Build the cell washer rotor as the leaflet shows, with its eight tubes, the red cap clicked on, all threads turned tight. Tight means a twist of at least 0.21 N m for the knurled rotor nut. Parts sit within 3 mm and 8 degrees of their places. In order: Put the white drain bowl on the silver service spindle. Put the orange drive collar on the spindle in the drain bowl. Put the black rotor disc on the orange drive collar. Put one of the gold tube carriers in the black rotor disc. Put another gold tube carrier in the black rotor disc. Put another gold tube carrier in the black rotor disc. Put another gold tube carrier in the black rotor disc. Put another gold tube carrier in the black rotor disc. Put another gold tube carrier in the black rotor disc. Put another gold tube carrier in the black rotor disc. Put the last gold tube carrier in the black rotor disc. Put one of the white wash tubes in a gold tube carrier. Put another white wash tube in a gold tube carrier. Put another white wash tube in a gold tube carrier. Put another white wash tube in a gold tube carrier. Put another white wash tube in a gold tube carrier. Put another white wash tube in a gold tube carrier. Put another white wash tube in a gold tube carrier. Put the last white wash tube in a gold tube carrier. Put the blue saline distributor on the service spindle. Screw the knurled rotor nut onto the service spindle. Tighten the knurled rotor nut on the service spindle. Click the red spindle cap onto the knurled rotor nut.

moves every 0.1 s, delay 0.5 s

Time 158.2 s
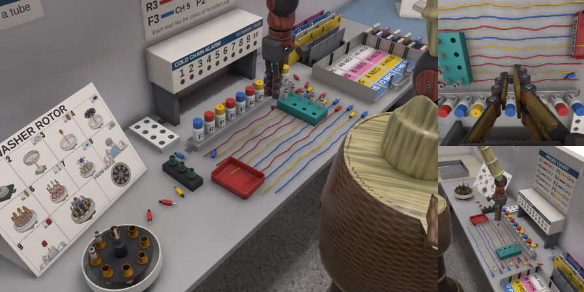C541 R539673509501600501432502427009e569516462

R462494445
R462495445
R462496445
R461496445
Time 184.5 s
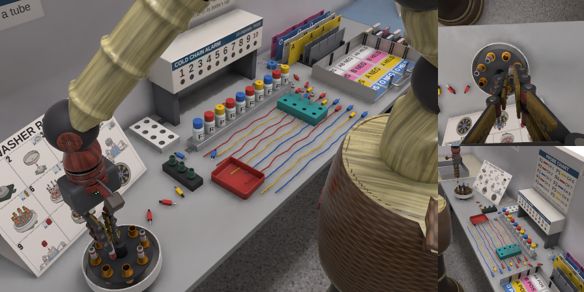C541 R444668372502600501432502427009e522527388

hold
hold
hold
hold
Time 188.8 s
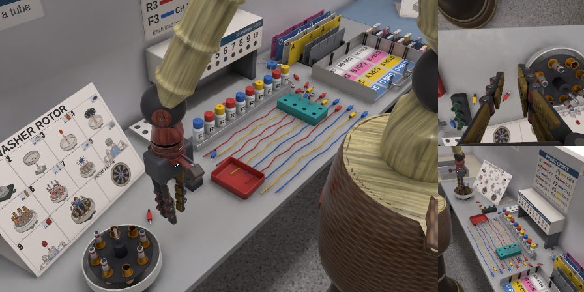C541 R477677402500600499432500427024e533518403

R541501554
R540501555
R539501555
R540501555
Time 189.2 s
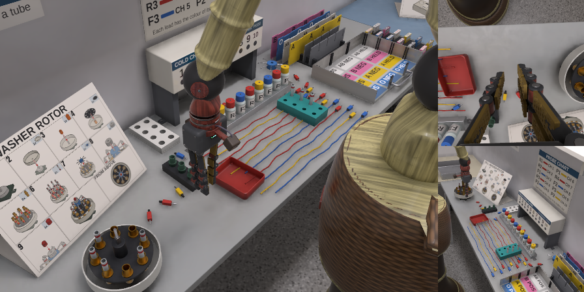C541 R494677423500600499432499427024e541514415

R540502555
R539502556
R539502556
R539502556
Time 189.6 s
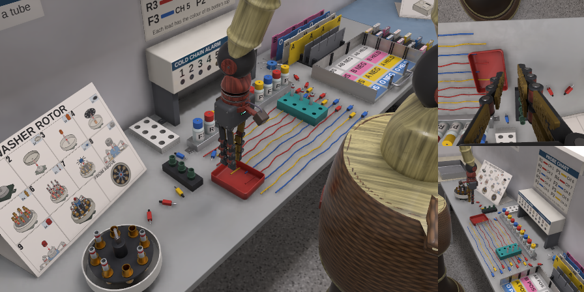C541 R511678445500600499432499427024e549512428

R539503555502500498500
R538503556
R538503555
R538503556
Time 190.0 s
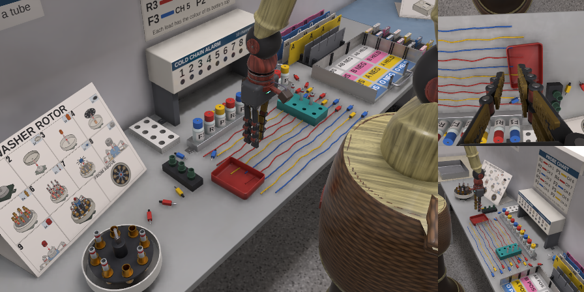C541 R527679467500600498432498427024e558513442

R538503556
R538503555
R537504555
R537505556
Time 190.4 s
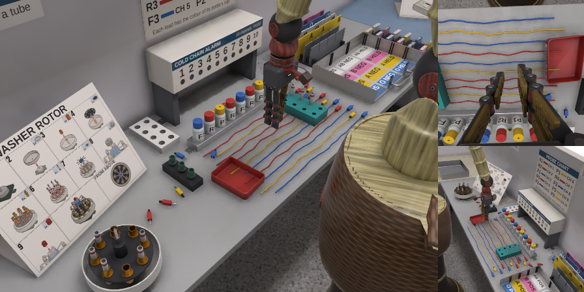C541 R542680490500600499432499427024e567515455

R537506555
R536507554
R531508548
R525510538
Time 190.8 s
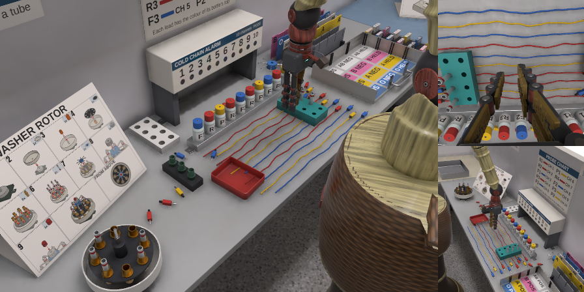C541 R557682512500600499432499427024e576520468

R515510523
R507509509
R502505502
R501501499
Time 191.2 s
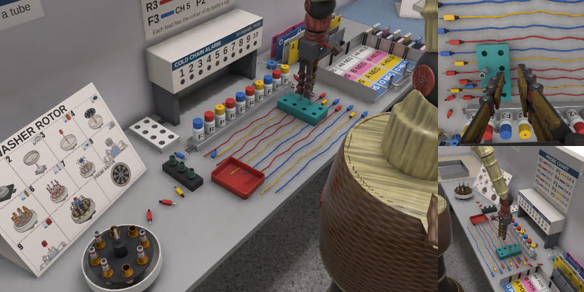C541 R572685535500600499432499427024e585528480

hold
hold
hold
hold
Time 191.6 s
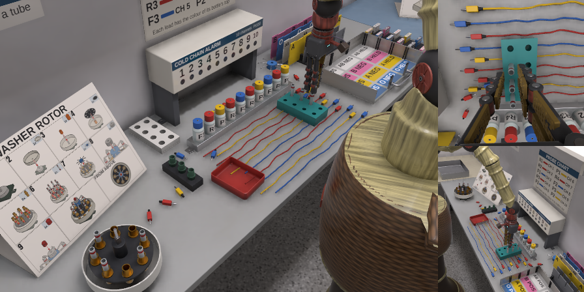C541 R579690546500600499432499427024e589534487

R500498498
R500498497
R500498497
hold
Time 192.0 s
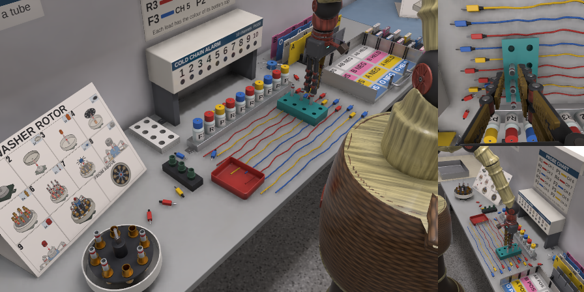C541 R579691546501600500432500427024e589535487

hold
R500507498
R500515498
R500519498
R500515500501500500476
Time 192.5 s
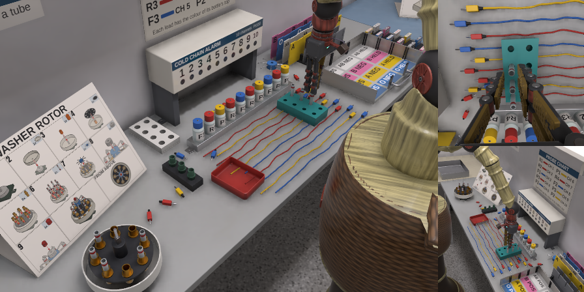C541 R579691546501600500432500427024e589535487

R500509498
Re499503509
R501498499
R501498499
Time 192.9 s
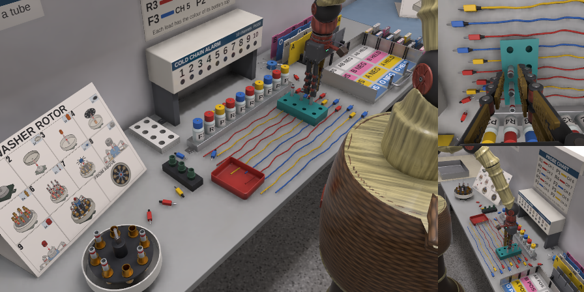C541 R579694545501600499432500427024e588537488

hold
hold
hold
hold
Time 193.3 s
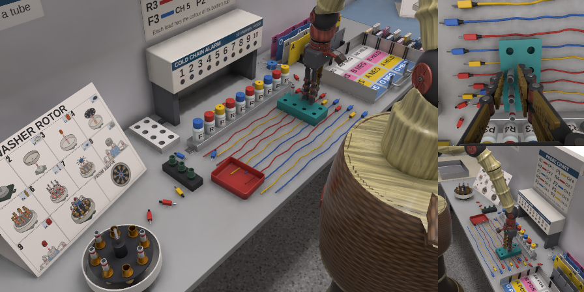C541 R579699545501600500432501427023e588540491

hold
R501496499
R501485499
R499473497
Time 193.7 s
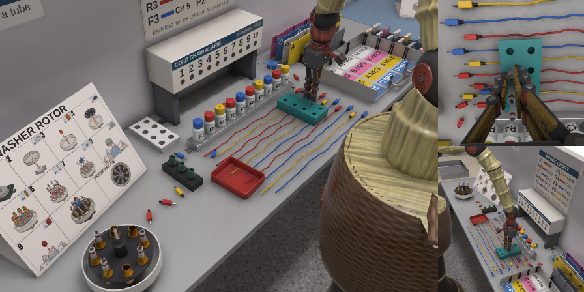C541 R579699546501600500432501427009e588540491

R494463492
R487462484
R474465471
R463472460
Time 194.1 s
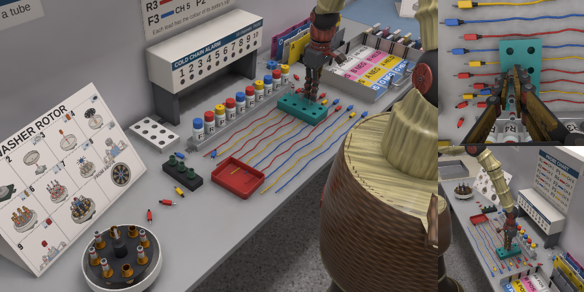C541 R579699546501600500432501427009e588540491

R456478454
R455482453
R455485453
R456488452
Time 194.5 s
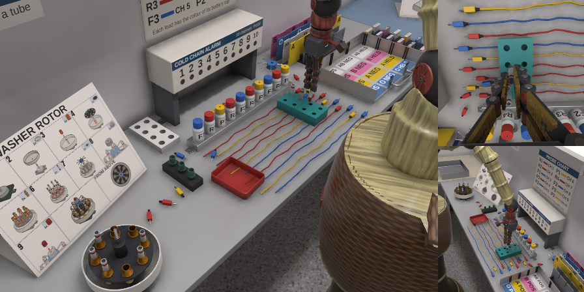C541 R576686543501600501432501427009e587530484

R455489451
R454490451
R454491451
R454492451
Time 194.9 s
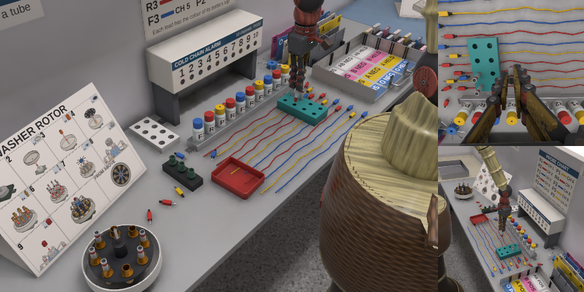C541 R559676525502600501432502427009e578519470

R454493451
R454494450
R454494451498500502500
R453494451
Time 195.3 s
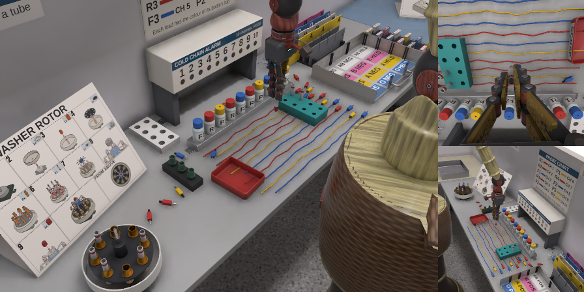C541 R541672506502600501432502427009e569514458

R454495451
R454496451
R453496451
R453496451
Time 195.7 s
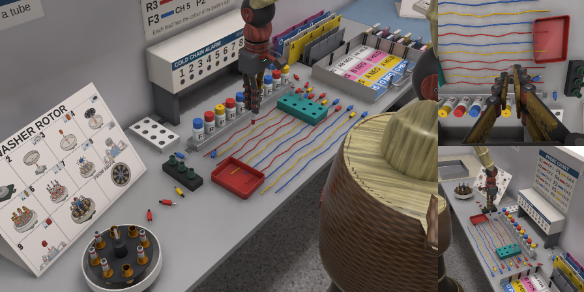C541 R522669486502600501432503427009e560511446

R453497451
R455498451
R454498451
R454498452
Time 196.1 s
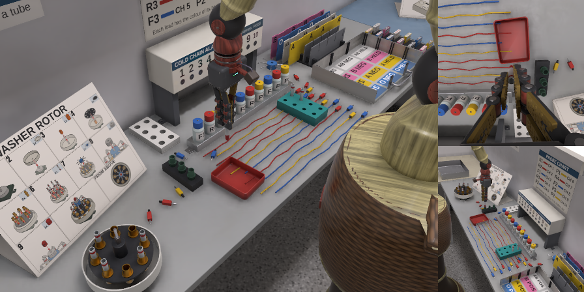C541 R503668466502600501432502427009e551511435

R454499452
R454500452
R454500452
R454500453
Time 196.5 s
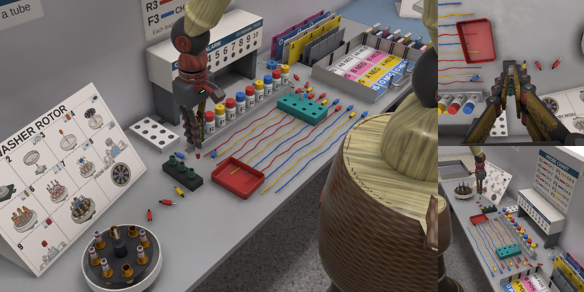C541 R484667446502600501432502427009e542513425

R456502454
R459503457
R468504466
R477504475
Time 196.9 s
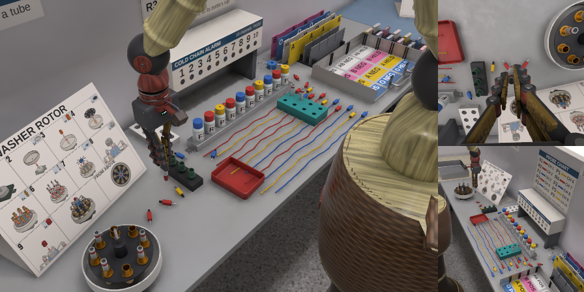C541 R465667426502600501432502427009e532518415

R486504485
R491504491
R496504496
R499503498
